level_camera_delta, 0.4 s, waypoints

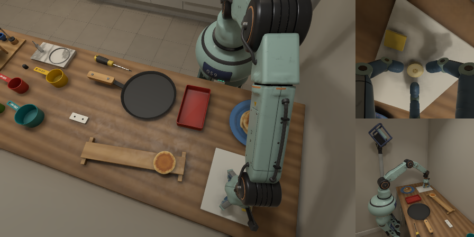R 170 704 20, 1 100 0, -95 1 32, 43, tips 0 -30 133, 25 15 132, -26 15 133. Base. Camera 723, -3 92 40, 100 4 0

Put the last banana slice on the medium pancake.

R500511500500500500500t500500500i500500500m500500500 B500500500
